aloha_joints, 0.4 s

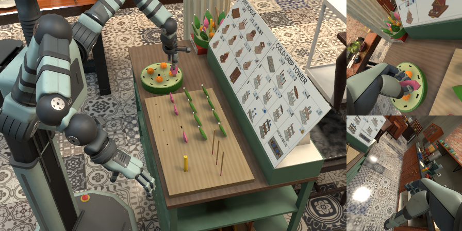R joints 155 -19 -61 119 -61 -15 -7, 443 -330 438, 0 0 -100, 100 0 0, 81, tips 13 -10 103, 18 89 104, 3 90 105, -11 90 102. L joints 146 61 -8 105 56 8 35, 332 549 148, 3 -19 -98, 14 -97 19, 6, tips 13 -29 105, 20 -48 105, 6 -47 106, -8 -34 53. Torso joints 792. Base. Camera 695 -876 1214, -19 71 -68, 97 24 -2
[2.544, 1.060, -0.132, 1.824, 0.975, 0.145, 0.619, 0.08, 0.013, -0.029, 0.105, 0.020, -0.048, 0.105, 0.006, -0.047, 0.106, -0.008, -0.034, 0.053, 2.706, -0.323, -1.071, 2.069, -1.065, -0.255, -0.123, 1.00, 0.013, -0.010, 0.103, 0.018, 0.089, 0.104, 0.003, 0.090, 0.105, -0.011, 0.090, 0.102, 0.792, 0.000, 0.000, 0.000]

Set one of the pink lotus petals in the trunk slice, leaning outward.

[2.740, 1.052, -0.486, 1.785, 0.655, 0.150, 0.178, 0.00, 0.013, -0.033, 0.103, 0.020, -0.048, 0.105, 0.005, -0.045, 0.105, -0.008, -0.034, 0.053, 2.704, -0.321, -1.070, 2.066, -1.065, -0.254, -0.122, 1.00, 0.013, -0.010, 0.103, 0.018, 0.089, 0.104, 0.003, 0.090, 0.105, -0.011, 0.090, 0.102, 0.792, 0.000, 0.000, 0.000]
